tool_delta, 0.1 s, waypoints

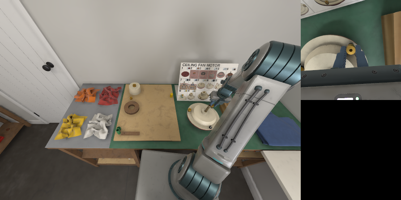R 442 620 472, 3 99 13, 98 0 -19, 21. Base. Camera 717, 0 77 64, 100 0 0

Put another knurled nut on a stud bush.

R500500502500500501479 B500500500
